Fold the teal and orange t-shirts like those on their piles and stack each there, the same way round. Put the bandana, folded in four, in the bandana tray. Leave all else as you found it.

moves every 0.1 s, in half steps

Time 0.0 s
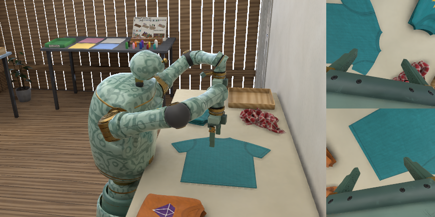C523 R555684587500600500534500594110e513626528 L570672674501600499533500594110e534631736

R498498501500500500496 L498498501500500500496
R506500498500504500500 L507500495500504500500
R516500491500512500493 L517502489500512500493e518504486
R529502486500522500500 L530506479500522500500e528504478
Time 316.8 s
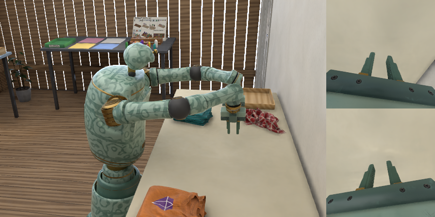C523 R582691619508599513598495479030e517636573 L588690654503599489598495479030e546647720

B511571504
B511570504
B511568503
B511565503
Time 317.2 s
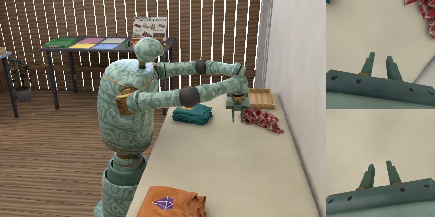C523 R593691650508599513598495480030e528636603 L599690685503599489598495480030e556647750

B510563503
B510560503
B509557502
B509554502
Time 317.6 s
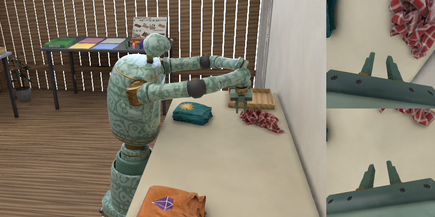C523 R602691676507599513598495481030e537636629 L608690712503599489598495481030e564647776

B508550502
B507545502
B507541502
B506537502
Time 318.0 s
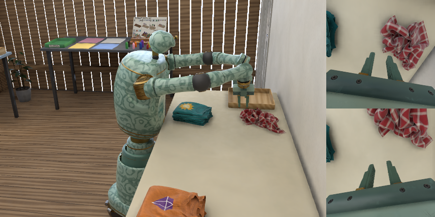C523 R609691696507599513598495481030e545636649 L614690732503599489598495481030e571647796

B505532502
B504527502
B504522501
B503517500
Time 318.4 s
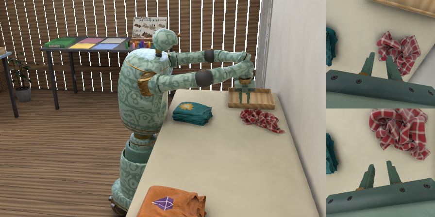C523 R613691709507599513598495482030e549636661 L618690744503599489598495482030e574647809

B502512500
B501506501
hold
hold
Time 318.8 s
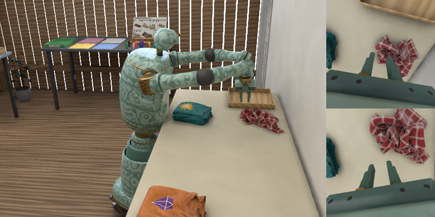C523 R614691712507599513598495482030e550636664 L619690748503599489598495482030e575647812

R501508497498494501500 L503508503500500500503
R506518498496486501500 L509518512501498502505
R507530497493478503500 L515530516
R510536494490472502497 L515538516501498504503
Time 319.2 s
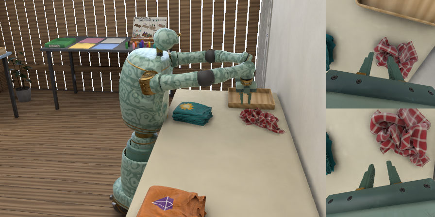C523 R615695711505599511600496492030e551638666 L621694750503599489598496483035e575649812

R510538494490470502500 L514540514501498504500
R509540494490470502500 L513538510503498503503
R507540497490470502500 L512540508
R507540497492472501500 L510540504501498502500
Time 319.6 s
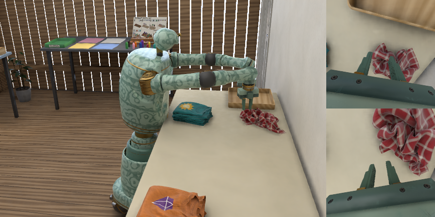C523 R617704710501600504599498515027e554642672 L624703752500600491599499484041e575654810

R506542498494478500500 L507540501501498502500
R506542498494486500500 L506540498501500502503
R504542500 L506542498
R505540502 L503540497
